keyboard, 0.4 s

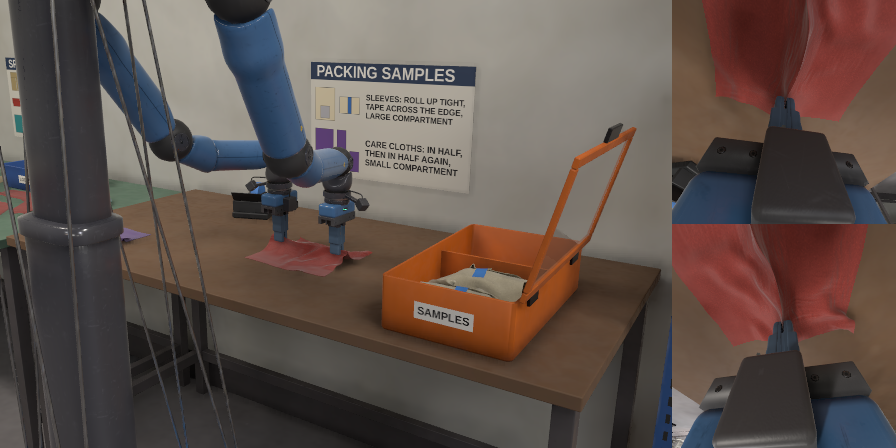R 4 522 1641, 0 100 -1, 57 1 82, 2. L -147 521 1750, 1 100 1, -60 1 -80, 2. Base. Camera 560, 0 27 96, 100 0 0

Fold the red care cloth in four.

R> r37 e1 x2 L> r37 q1 x1
